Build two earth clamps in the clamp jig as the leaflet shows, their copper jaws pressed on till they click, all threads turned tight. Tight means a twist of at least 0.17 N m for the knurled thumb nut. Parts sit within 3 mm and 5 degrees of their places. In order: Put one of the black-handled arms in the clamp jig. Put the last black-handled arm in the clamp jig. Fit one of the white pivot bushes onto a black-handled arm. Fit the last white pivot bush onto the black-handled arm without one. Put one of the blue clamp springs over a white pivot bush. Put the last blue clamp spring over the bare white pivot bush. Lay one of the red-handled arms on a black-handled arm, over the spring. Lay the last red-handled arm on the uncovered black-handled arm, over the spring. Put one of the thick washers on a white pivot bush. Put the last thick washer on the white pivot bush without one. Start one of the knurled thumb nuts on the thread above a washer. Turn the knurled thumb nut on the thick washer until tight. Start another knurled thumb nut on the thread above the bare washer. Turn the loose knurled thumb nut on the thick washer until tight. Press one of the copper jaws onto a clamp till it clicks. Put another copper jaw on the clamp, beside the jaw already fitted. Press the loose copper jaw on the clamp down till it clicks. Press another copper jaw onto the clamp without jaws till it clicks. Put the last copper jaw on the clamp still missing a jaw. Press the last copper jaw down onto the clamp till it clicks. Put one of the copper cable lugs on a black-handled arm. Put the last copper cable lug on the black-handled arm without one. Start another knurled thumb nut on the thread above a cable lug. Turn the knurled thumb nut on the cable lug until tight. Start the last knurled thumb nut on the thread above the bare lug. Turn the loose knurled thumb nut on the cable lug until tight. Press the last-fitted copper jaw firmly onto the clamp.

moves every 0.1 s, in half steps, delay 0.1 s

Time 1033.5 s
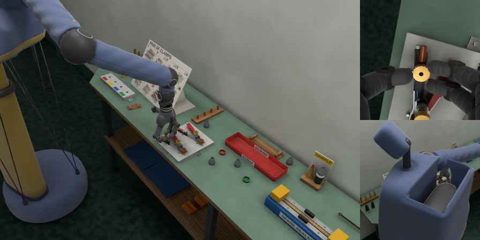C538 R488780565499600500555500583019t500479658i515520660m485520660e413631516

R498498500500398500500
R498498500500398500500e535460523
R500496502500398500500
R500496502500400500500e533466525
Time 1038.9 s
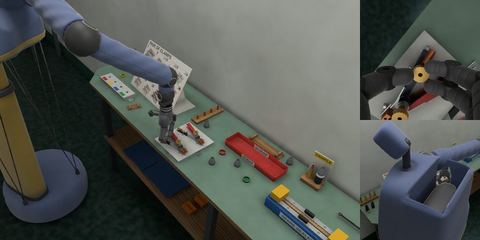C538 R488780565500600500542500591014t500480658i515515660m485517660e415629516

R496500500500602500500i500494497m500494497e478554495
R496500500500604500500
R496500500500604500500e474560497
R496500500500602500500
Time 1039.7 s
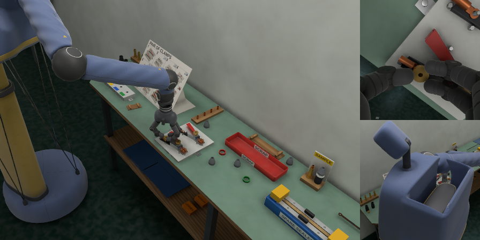C538 R488780566500600501596500471014t500480658i515515660m485517660e403648514

R496500500500520500500t500501500i500499500m500499500
Rt500498500i500502500m500502500
Rt500497500i500503500m500503500
R496500498500484500500
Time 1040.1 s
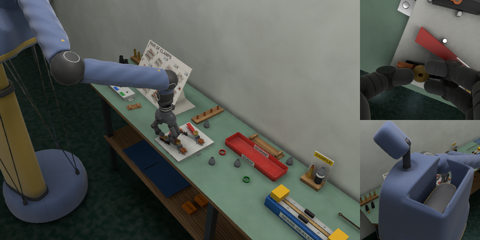C538 R488780566500600501587500451015t500479658i515516660m485517660e401652514

R498498500500462500500t500499500
R500496500500440500500t500501500e524476507
R498494500500418500500
R498496500500404500500e532454507
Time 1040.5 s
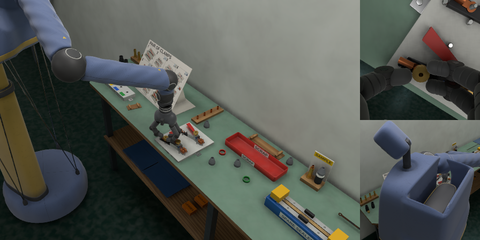C538 R488781566500600501597500476019t500478658i515518660m485520660e403648514

R498496500500400500500i500502500
R500496500500396500500e538450513
R500496500500396500500
R500496500500398500500e537456517
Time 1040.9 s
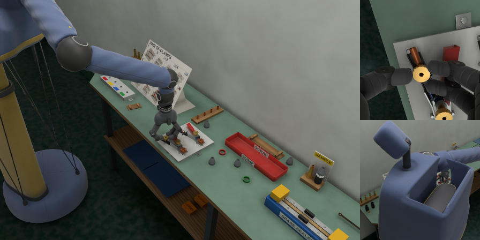C538 R488781565499600500581500558019t500478658i515520660m485520660e412633515

R500496500500396500500
R498496500500398500500e537456521
R500496500500398500500
R500496502500396500500e537462525
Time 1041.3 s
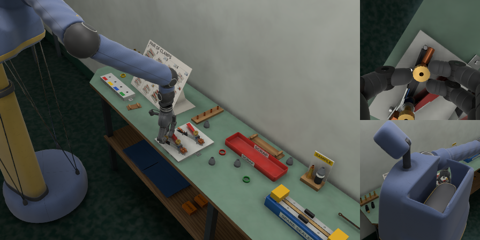C538 R488780565499600500515500599019t500478658i515520660m485520660e419623519

R498498502500398500500
R498496502500400500500e533470525
R498496502500402500500t500500501
R498496502500402500500e529474525
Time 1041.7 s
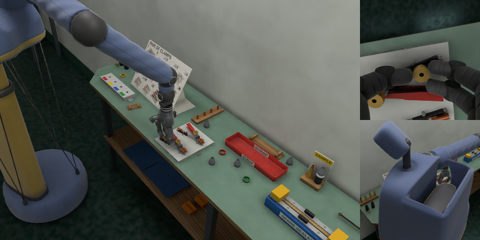C538 R488780565499600499441500581019t500478658i515520660m485520660e425615523

R500496500500402500500
R500498500502402500500e529480525
R498498502500402500500
R498496502500402500500e523486521
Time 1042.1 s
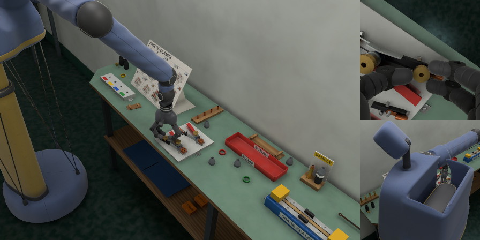C538 R489780565500600500402500518019t500479659i515520660m485520660e430609527

R498496502500402500500
R496496500500402500500e521488521
R496496502500402500500
R496496502500402500500e519490519
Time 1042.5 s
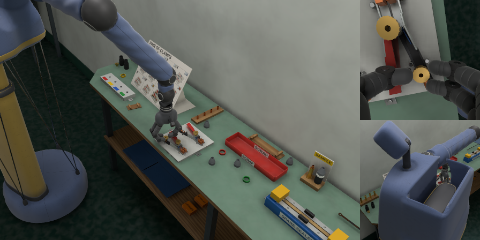C538 R488780566500600499416499445019t500479659i515520660m485520660e433605530

R498496502502402500500
R496498500502404500500
R496498502500404500500e517496517
R496496500500406500500
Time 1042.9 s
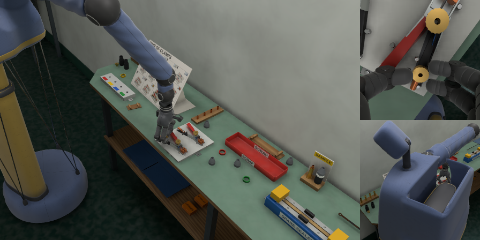C538 R488780566500600500477500403019t500479659i515520660m485520660e435602533

R498496500500406500500
R498498500500410500500t500505500i500495500m500495500e517494519
R498496500500424500500
R496496500500444500500t500500499i500495500m500495500
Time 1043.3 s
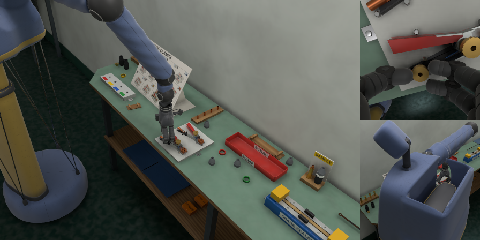C538 R488780566500600500544500410016t500480659i515519660m485518660e437600536

R496498498500472500500t500499499i500495499m500500499
R498498498500492500500i500498500
Rt500503499i500498499m500498499
Rt500506498i500497498m500496498
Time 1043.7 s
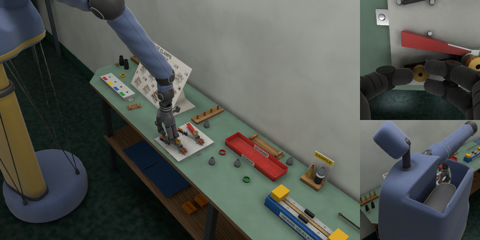C538 R488780566500600500561500421015t500479659i515515660m485517660e437599536

hold
Rt500504498
R498498500500504500500t500504498
R498498500500524498500e500512498
R498498500500550498500
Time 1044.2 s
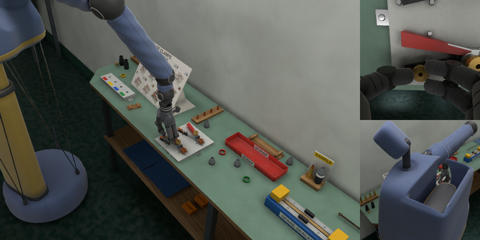C538 R488780566500600500560500420014t500480659i515515660m485517660e437599536

R498498500500574500500
R498498500500588500500t500505498i500496498m500495498e498516496
R498498500500594500500
R498498500500594500500t500506497i500495497m500494497
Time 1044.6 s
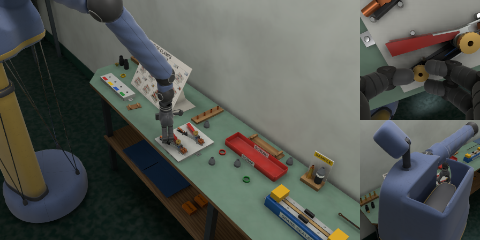C538 R488780566500600500503500400014t500480658i515516660m485517660e435602533

R500498500500594498500e496518494
R500498500500598498500
R498498500500598500500t500506498e496520494
R498498500500598500500
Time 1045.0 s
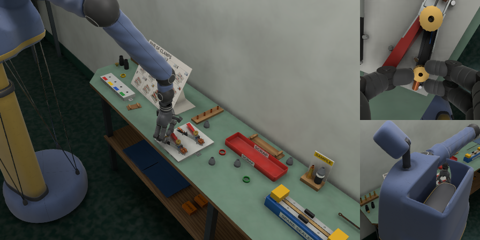C538 R488780566501600500442500418013t500480658i515516660m485517660e433604531

R498498500500600500500e496522494
R498498500500600500500
R498498500500598500500e496524494
R498498500500598500500
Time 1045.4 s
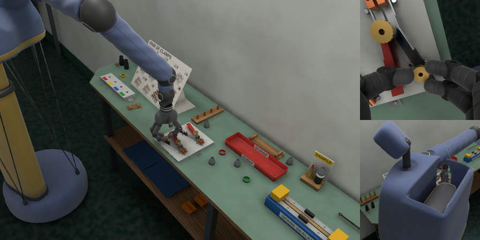C538 R489780566500600500400500490013t500480658i515516660m485517660e429609527

R498498498500600500500e492528492
R498498498500598500500e490532490
R496498498500598500500
R496500500500598500500e490530492
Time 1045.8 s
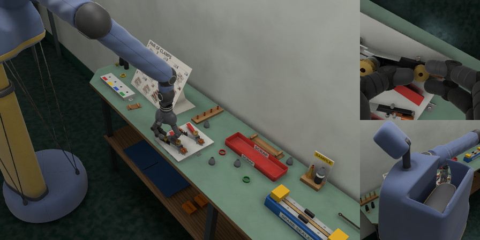C538 R488780565500600500421500562013t500481658i515516660m485517660e425614523

R496500500498600500500e484538489
R496500500500600500500
R496500500500600500500e484544491
R496500500500604500500
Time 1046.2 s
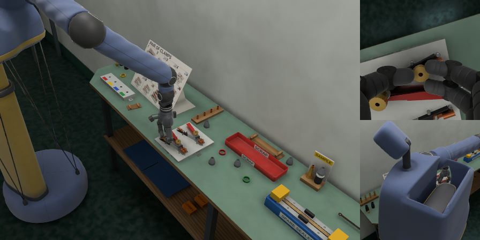C538 R488780565500600500486500599013t500481659i515516660m485517660e419622519

R496500500500604500500e480548491
R496500500500604500500
R496500500500602500500e474556491
R496500500500602500500
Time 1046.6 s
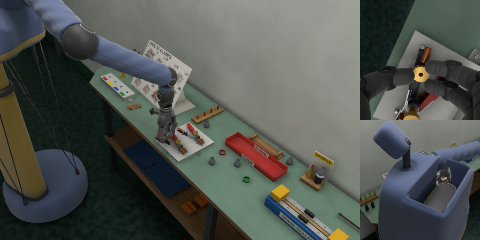C538 R488780565500600500553500585013t500481659i515516660m485517660e415629516

R496500500500604500500e474558495
R496500502500604500500
R496500502500602500500e478556501
R496500502500600500500
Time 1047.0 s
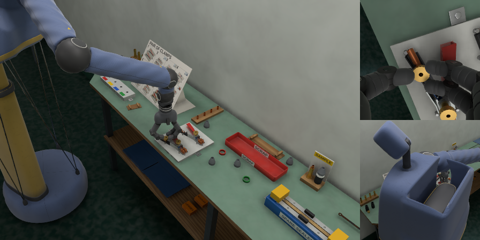C538 R488780566500600500598500521013t500481658i515516660m485517660e408641514

R496500502500586500500e482550505
R496500502500566500500t500504498
R496500500500538500500t500502500i500497499m500497499
R496500500500514500500t500499500i500501500m500501500
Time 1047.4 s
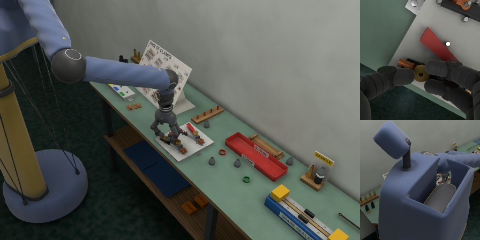C538 R488780566500600501591500458013t500481658i515516660m485517660e402650514

Rt500498500i500502500m500502500
R496500500500498500500t500497500i500503500m500503500
R498498500500480500500m500502500
R498496500500458500500t500499500e514484504
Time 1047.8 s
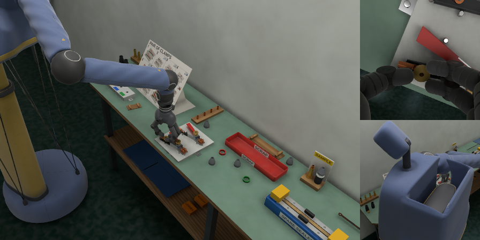C538 R488781566500600501589500454018t500479659i515518660m485519660e402650514

R498496500500432500500i500502500
R498498500500410500500i500501500e532458507
R500496500500400500500
R500496500500398500500e532452509
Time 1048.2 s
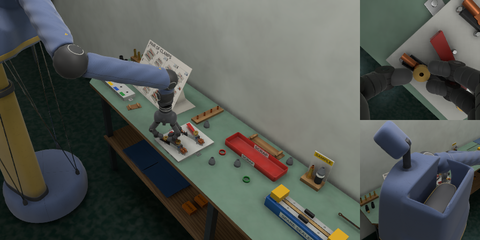C538 R488781566500600500600500509020t500478659i515520660m485520660e408641514

R500496500500398500500
R500496500500398500500e537450515
R498496500500398500500
R498498498500398500500e535460519
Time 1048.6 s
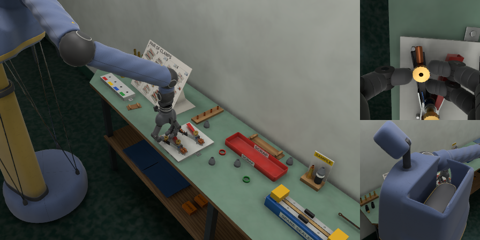C538 R488781565499600500564500577020t500478659i515520660m485520660e415629516

R500496500502398500500
R500496500500398500500e539462525
R500496502500396500500
R498498502500398500500e533468525
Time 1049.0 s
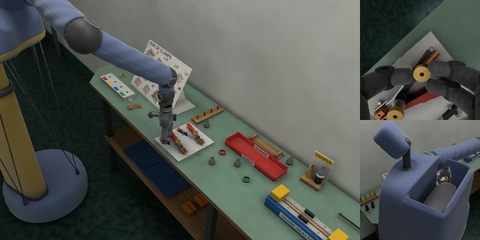C538 R488781565499600500489500599020t500478659i515520660m485520660e421620520

R498496502500398500500
R498496502500400500500e533474527
R498498502500400500500
R500498502500402500500e529478527
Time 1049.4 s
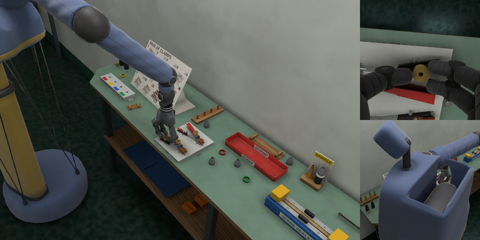C538 R488781565499600500422500563019t500478658i515520660m485520660e427613525

R500496502500402500500
R500496502500402500500e525484521
R496498500500402500500
R498496502500402500500e521484519
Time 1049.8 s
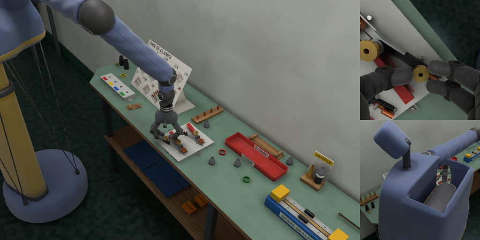C538 R489781566500600499400500492019t500478658i515520660m485520660e431608528

R496496500500402500500
R496496502500404500500e519490519
R496498502500404500500
R498498502502402500500
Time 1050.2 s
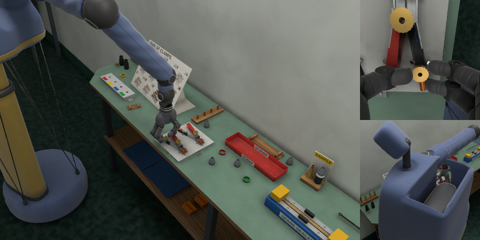C538 R488780566500600499432500426019t500478658i515520660m485520660e434604531

R496498500500402500500e517492517
R496496500500402500500
R498496500500404500500t500502500i500498500m500498500
R496498498500416500500t500505500i500495500m500495500e517498519
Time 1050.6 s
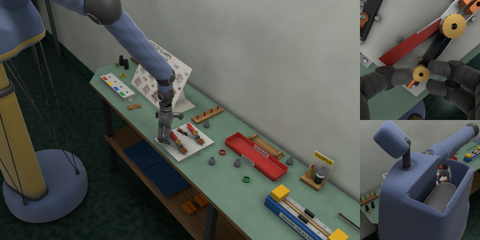C538 R488780566500600500492500400019t500478658i515520660m485520660e435602534

R496496500500432500500i500495500
R498496500500458500500t500499500i500495500m500495500
R498498500500484500500t500499499i500499499m500499499
R498498500t500502498i500498498m500498498
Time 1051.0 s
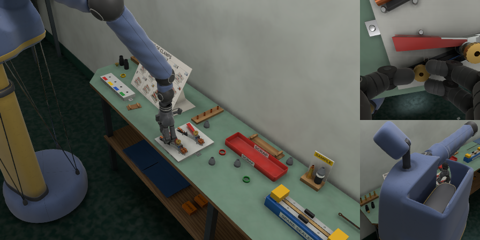C538 R488780566500600500543500410014t500480659i515516661m485517661e437600536

Rt500506498i500497498m500497498
Rt500506498i500496498m500496498
hold
Rt500507497i500494497m500494497
Rt500513493i500489494m500489494
Rt500520487i500483490m500482490
Rt500523485i500480488m500480488
hold
R498498500500516500500
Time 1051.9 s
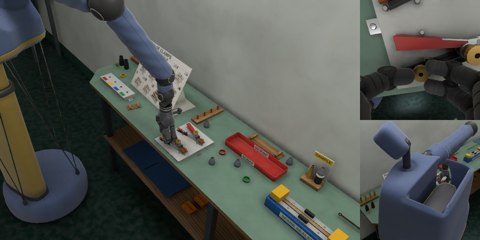C538 R488781566500600500543500410013t500481658i515516660m485517660e437600536

R498498500500540500500m500479488e500514498
R498498500500566498500
R500498500500584498500
R500498500500594500500e498518496
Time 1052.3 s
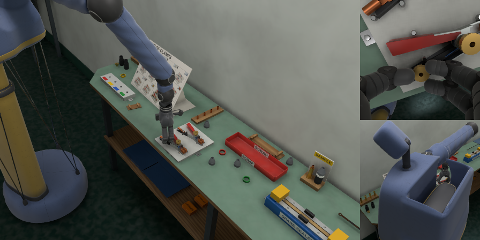C538 R488780566501600500507500400013t500481658i515516661m485517661e436601534

R500498500500596500500
R498498500500596498500e496518494
R498498500500594498500
R498498500500596500500e498520496
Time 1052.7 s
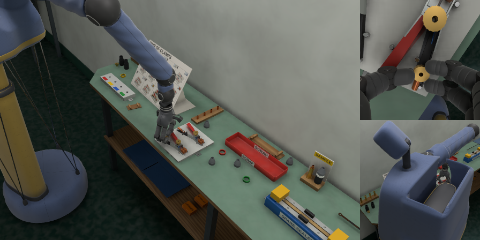C538 R489780566501600500446500416013t500481658i515516661m485517661e434604532

R498498500500596500500
R498498500500598500500e496522494
R498498500500600500500
R498498498500600500500e494528492
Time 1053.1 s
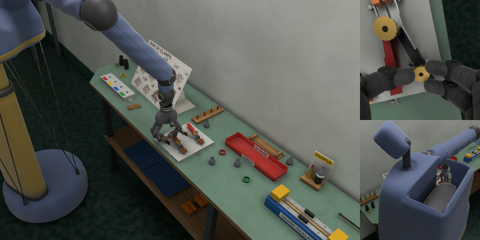C538 R489780566500600500401500484013t500481658i515516661m485517661e430608528

R498500498500600498500
R498500498500598498500e492526492
R498502498500598500500e494532494
R498502500500600500500e488536490
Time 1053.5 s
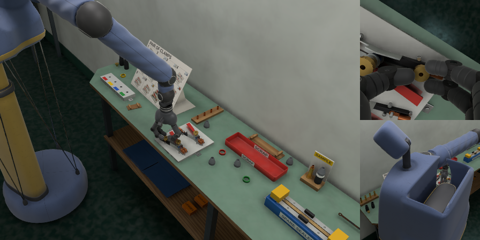C538 R489780565500600500418500557013t500481658i515516661m485517661e426613524

R498502500500602500500
R498504500500600500500e488536492
R496504500500600500500e482544489
R496504500500600500500
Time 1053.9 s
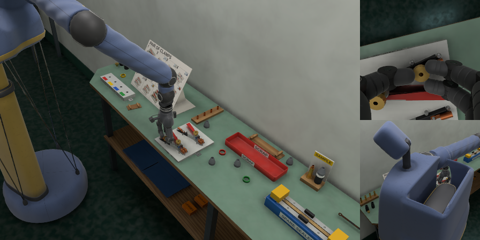C538 R488780565500600500481500598013t500481658i515516661m485517661e420621520

R496504498500602502500e484546493
R496504500500604502500e478554491
R496504500498606500500
R496504498498606500500e476556493
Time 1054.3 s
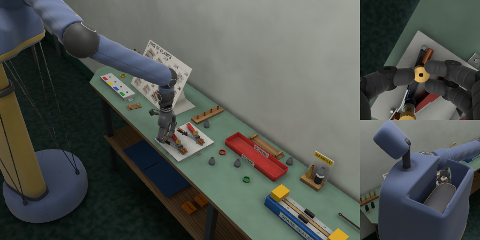C538 R488780566500600501555500583013t500482658i515515661m485518661e414630516

R496504498500596500500t500522486m500477486
R498504496500576500500
R500502496500548502500i500487491m500475485e494530504
R498502494500522502500i500489494
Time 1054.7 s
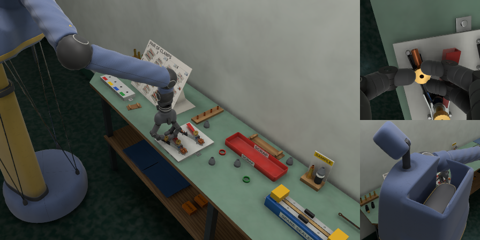C538 R488781566500600501594500535010t500483658i515509658m485520661e409639515

hold
Rt500521487i500491495m500473484
hold
R500502494
R500498494t500520487i500492495m500475486
Rt500510495i500496498m500487494
Rt500499500i500501500m500499500
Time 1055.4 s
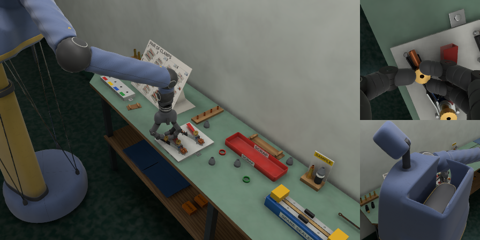C538 R488780566500600501595500530009t500483658i515508658m485520662e409639514

Rt500498500i500502500m500501500
R500498494t500497500i500504500m500503500
Rt500496500i500505501m500505500
Ri500506501
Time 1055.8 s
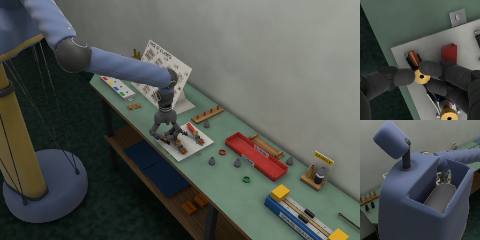C538 R487781566499600501595500530012t500481658i515508657m485522662e409639514

Ri500506502m500502500
Ri500507502m500498500
Ri500507502
Ri500508503
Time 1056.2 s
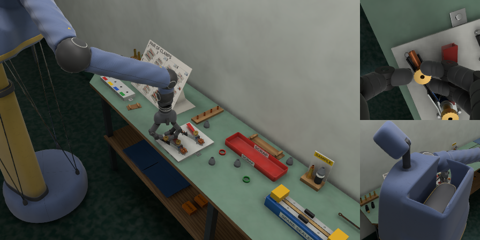C538 R487781566499600501596500530016t500478658i515510656m485524662e408639514

hold
Ri500508504
Ri500508504
Ri500509504
Rt500501500m500498499
Rt500494500i500522504m500505498
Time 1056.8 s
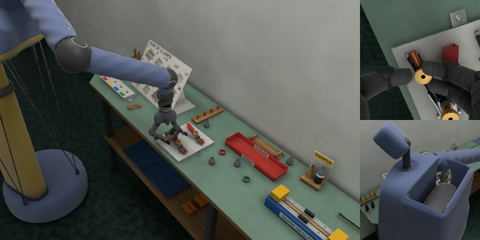C538 R487781566499600501595500530017t500478658i515512657m485523662e408639514

Ri500525504
Rt500494501i500523504m500505498
Ri500502500m500501499
Ri500494500m500499500
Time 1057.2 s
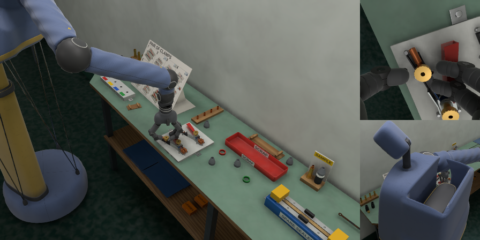C538 R488781565499600501596500529036t500472658i515534661m485528660e408639514

Ri500492499
hold
hold
hold
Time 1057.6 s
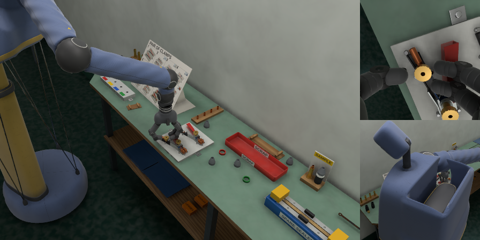C538 R488781565499600501595500530033t500472659i515527660m485527660e408639514

hold
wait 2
R498488502
R498474502
R498456502500498500500
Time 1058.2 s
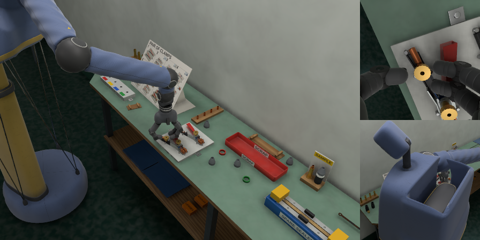C538 R488779566500600501595500530033t500472659i515527660m485527660e408639514

R494438508500494500500e498482494
R485428529500480500500e498480494
R474430549500466500500t500503500i500496500m500496500e502474496
R462440573500448500500i500495500m500495500e518468505
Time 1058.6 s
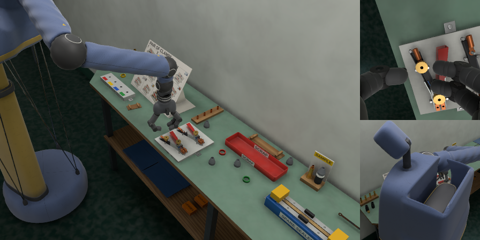C538 R485764571500600501590499543032t500472659i515526660m485526660e406633511

R453450594500434500500t500503500m500496500e528472513
R449458604500426500500t500499500i500499500m500499500e537476521
R446462610500422502500t500503498i500497499m500497499e547476528
R444468614500420502500t500502500i500499500m500499500e553480534
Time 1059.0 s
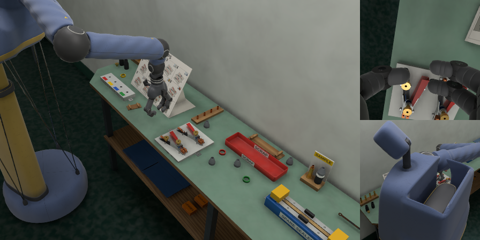C538 R474754593500600500554499584026t500474658i515522660m485522660e412626514

R442476616500418502500t500503499i500497499m500497499e559482540
R442486616500418502500t500501501i500501501m500501501e568484550
R442492616502418502500m500501500e574484562
R442496618502416500500e578480569
